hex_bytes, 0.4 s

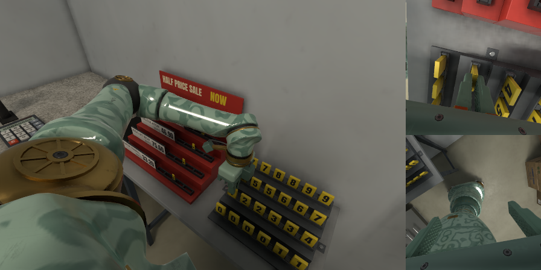R 286 126 -78, 0 100 0, 56 0 -83, 110. L 90 484 360, 0 100 0, 62 0 78, 7. Base. Head 56 38. Camera 552, 0 62 78, 100 0 0

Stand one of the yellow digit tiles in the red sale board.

8008008008008008000008C07CE59A800800800FFF800800800800800
